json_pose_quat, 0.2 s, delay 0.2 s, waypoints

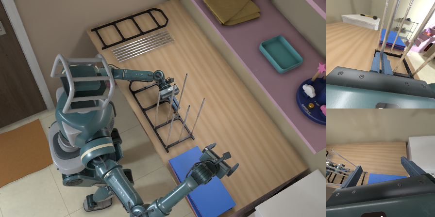R 513 -413 446, 74 36 -57, 44 -90 0, 110. L 513 27 94, 19 -97 -17, -98 -19 0, 7. Base. Camera 8 -785 1728, 23 44 -87, 94 -32 8
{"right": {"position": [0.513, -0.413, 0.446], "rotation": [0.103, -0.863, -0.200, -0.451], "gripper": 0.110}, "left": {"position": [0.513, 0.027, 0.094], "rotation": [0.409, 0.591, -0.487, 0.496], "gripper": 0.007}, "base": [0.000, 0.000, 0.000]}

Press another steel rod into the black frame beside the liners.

{"right": {"position": [0.513, -0.414, 0.447]}, "left": {"position": [0.527, 0.018, 0.072], "rotation": [0.407, 0.594, -0.486, 0.495], "gripper": 0.000}}
